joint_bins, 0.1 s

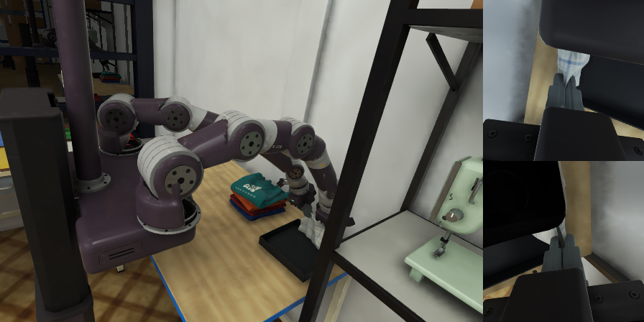R joints 2 71 14 54 17 17 -111, 671 -195 106, 42 7 -91, 91 6 42, 6. L joints -26 85 8 30 -8 29 -56, 663 -94 108, 44 -15 -89, -90 -6 -44, 3. Torso joints 837. Base. Camera -124 -659 711, 55 72 -41, 82 -56 11

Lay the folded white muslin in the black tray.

129 120 137 134 138 122 117 19 126 118 137 137 123 120 135 2 128 128 128 128
